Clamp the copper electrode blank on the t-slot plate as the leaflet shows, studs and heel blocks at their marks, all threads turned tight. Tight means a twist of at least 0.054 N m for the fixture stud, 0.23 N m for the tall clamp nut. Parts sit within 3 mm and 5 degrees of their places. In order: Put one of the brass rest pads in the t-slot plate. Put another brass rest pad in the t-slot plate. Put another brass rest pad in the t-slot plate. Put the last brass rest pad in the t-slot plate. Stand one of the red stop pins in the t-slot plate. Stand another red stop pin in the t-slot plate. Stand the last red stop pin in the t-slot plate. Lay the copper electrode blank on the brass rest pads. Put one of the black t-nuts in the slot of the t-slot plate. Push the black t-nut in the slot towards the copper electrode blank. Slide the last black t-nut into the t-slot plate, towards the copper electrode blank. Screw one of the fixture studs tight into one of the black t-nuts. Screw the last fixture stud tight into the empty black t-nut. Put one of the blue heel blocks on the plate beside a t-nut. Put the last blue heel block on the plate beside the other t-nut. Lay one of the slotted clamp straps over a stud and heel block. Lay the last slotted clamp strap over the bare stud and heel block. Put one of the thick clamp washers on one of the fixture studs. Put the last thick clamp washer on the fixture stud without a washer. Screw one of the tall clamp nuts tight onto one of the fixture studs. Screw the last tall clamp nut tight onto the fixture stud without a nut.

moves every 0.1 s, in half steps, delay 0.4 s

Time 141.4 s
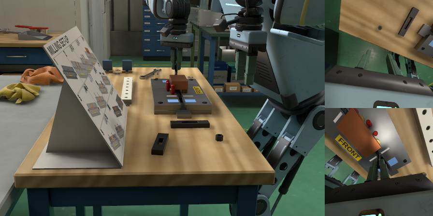C517 R517571600500600501406500534008e492506672 L555557490501600500476500597044e625513460

R500500500500614500500
R500500500500614502500e500494500
R500500500500614502500
R500500500500614502500
R500500500500614502500e500496500
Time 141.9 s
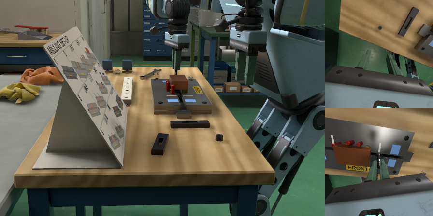C517 R517571600501600501468499595008e492506672 L555557490501600500476500597044e625513460

R500500500500614500500
R500500500500614500500
R500500502500614502500e500496500
R500500502502614502500
R500500500502614500500
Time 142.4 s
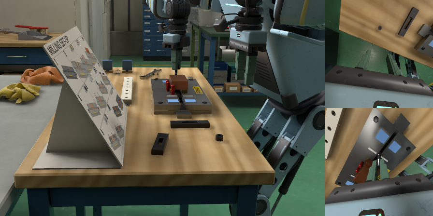C517 R517571600500600501568500574008e492505672 L555557490501600500476500597044e625513460

R500500500500610500500e502494496
R502500500500582500500
R502500500500554500500
R502500500502540500500
R502500500500536500500
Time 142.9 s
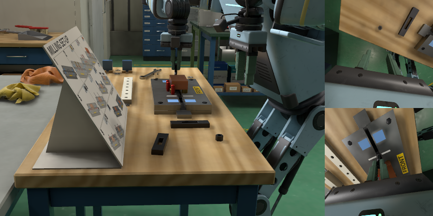C517 R517571600500600501597500476008e492505672 L555557490501600500476500597044e625513460

R502500500500536500500
R500500500500544500500
R500500500500570500500e500494498
R500500500500598500500
R500500500500610500500
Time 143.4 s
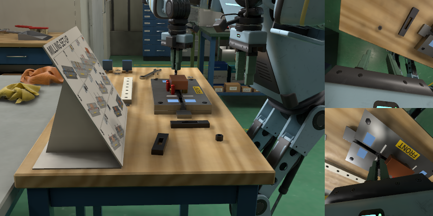C517 R517571600500600500574501433008e492504672 L555557490501600500476500597044e625513460

R500500500500614500500e500498502
R500500500500614500500
R502500500500610500500e500496500
R502500500500596500500
R502500500500574500500
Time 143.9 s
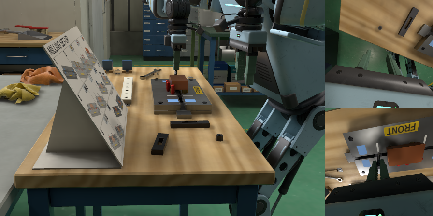C517 R517571600500600501503501400008e492504672 L555557490501600500476500597044e625513460

R500500500500542500500
hold
hold
hold
R502500500500500498509
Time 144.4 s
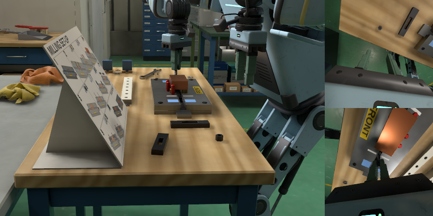C517 R517571600500600501427500432008e492503672 L555557490501600500476500597044e625513460

hold
hold
hold
R498500500500478500500
R498500500500442500500e502494496
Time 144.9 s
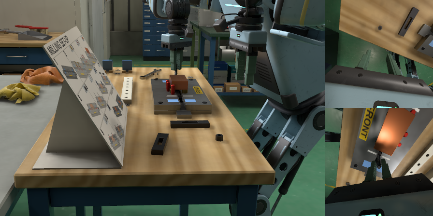C517 R517571600500600501425501434017e492503672 L555557490501600500476500597044e625513460

R500500500500412500500
R500500500500394500500
R502500500500386498500
R500498500500382498500e500500500
R500500500500382498500
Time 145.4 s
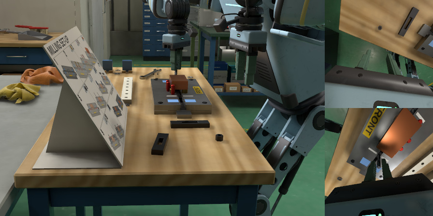C517 R517571600500600501447501415017e492503672 L555557490500600500476500597044e625513460

R500500500500382500500
R500500500498382500500e500502502
R500500500500382498500
R500500500500382498500
R500500500500382498500e500500500
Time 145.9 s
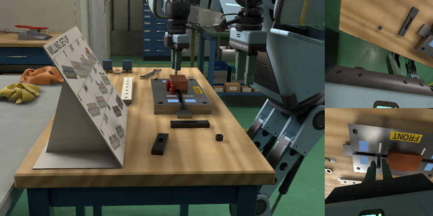C517 R517571600500600501550501413017e492504672 L555557490501600500476500597044e625513460

R500502500500382498500
R500500500500382498500
R500500500500382500500e500500500
R500500500500382500500
R500500500500382498500
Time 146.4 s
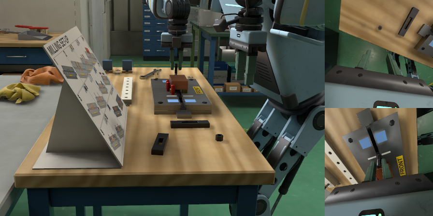C517 R517571600500600501600500507017e492504672 L555557490501600500476500597044e625513460

R500500500500382498500e500502502
R500500500500382498500
R500500500500382498500
R500500500500382498500e500500500
R498500500500384500500
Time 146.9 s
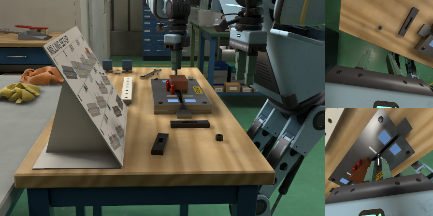C517 R517571600500600501538499593017e492505672 L555557490501600500476500597044e625513460

R500500500500388500500
R500500500500398498500
R500500500500426498500e500496500
R500500500500466500500
hold
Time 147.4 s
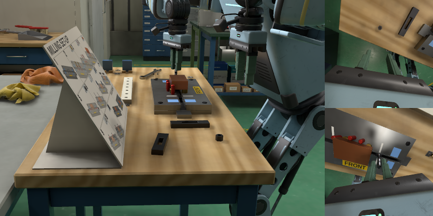C517 R517571600500600501434499575017e492506673 L555557490501600500476500597044e625513460

hold
hold
R500500500500500500489
hold
hold
hold
